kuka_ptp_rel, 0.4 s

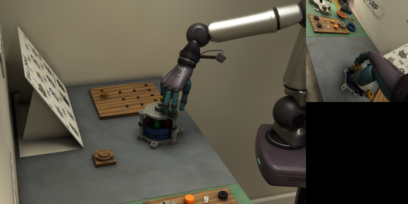R joints -21 -2 -15 104 34 56 -63, 441 142 104, 0 2 -100, 57 82 2, 38, tips 16 26 124, 26 77 126, 7 81 127, -10 40 66, -22 39 59. Torso joints 494. Base. Camera 457 1465 844, 4 -88 -48, -100 -6 3

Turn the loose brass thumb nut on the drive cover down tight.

PTP_REL {A1 -4.20, A2 2.53, A3 3.78, A4 -2.42, A5 -2.27, A6 -4.27, A7 7.81}
GRIP(26.2)
SET_index({index_x -0.4, index_y -2.9, index_z -0.8})
SET_middle({middle_x 0.1, middle_y -0.5, middle_z 1.0})
SET_base({forward 0.2, left -0.5, turn_left -0.16})
